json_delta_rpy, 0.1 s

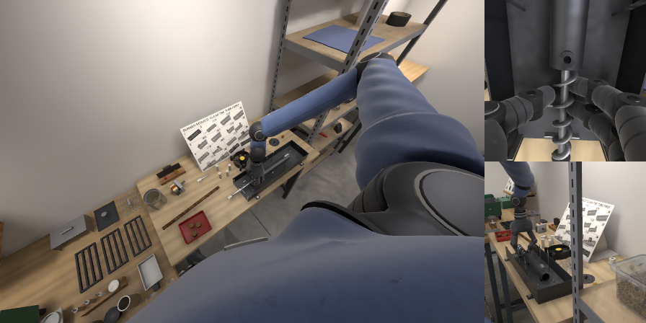R 513 -282 885, -1 2 -100, -98 -22 0, 13, tips 0 -23 176, 15 12 178, -15 12 178. Base. Head -24 55. Camera 123 -37 1727, 52 -23 -82, -41 -91 0

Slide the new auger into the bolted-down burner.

{"arm": {"grip": 0.09, "thumb": {"thumb_x": 0.0, "thumb_y": -1.2, "thumb_z": 0.1}, "index": {"index_x": 0.0, "index_y": 2.1, "index_z": 0.1}, "middle": {"middle_x": 0.0, "middle_y": 2.1, "middle_z": 0.1}}}
